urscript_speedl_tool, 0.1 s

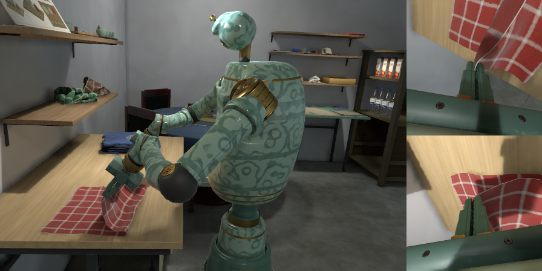R -291 459 1251, -62 78 -4, 78 62 2, 2. L -292 461 929, -62 79 -2, 79 62 3, 2. Base. Camera 1397, 1 26 97, 100 -5 0

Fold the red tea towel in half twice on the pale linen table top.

speedl(in_tool([0.000, 0.000, 0.000, 0.00, 0.00, 0.00]), a=5) # right
rq_move(255) # right
speedl(in_tool([0.000, 0.000, 0.000, 0.00, 0.00, 0.00]), a=5) # left
rq_move(251) # left
set_base([0.110, -0.004, 0.00])
